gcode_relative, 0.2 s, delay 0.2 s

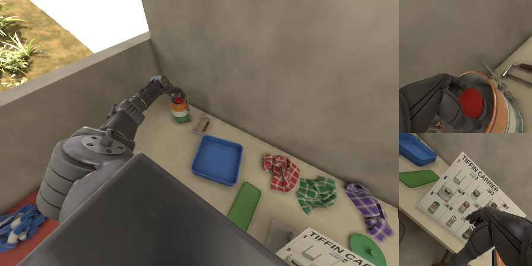R 60 -400 988, 0 0 -100, 100 0 0, 81, tips 13 -10 103, 18 89 104, 3 90 105, -11 90 102, -24 88 86. L 580 535 958, 0 0 -100, -100 2 0, 56, tips 12 -3 104, 20 -72 105, 6 -71 105, -8 -34 49, -18 -34 43. Base. Head 35 55. Camera 111 42 1543, 47 33 -82, 57 -82 0

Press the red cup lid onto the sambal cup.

T2 G91 G1 X-0.2 Y0.4 Z3.2 A0.0 B0.0 C0.0 S40.8
